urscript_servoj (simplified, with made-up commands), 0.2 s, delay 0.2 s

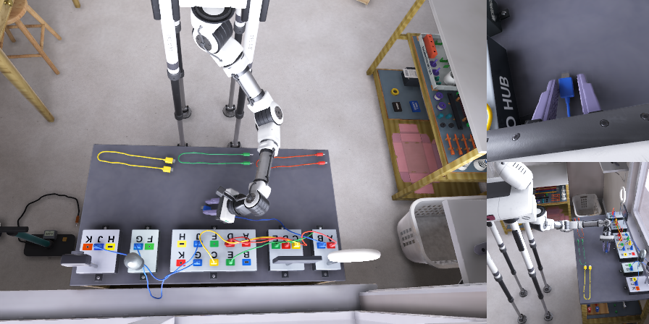R joints -56 48 71 85 -91 -95 -100, 733 -34 799, -17 -69 -70, -97 25 -1, 29. Torso joints 667. Base. Camera 1049 -52 1980, -38 13 -92, 8 99 10
servoj([-0.9699, 0.8328, 1.2400, 1.4891, -1.5844, -1.6504, -1.7381])
rq_move(188)
set_torso([0.667])
set_base([0.000, 0.000, 0.0000])

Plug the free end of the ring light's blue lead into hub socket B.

servoj([-1.0108, 0.7440, 1.1944, 1.4359, -1.7045, -1.6864, -1.6588])
set_base([0.000, 0.000, -0.0001])
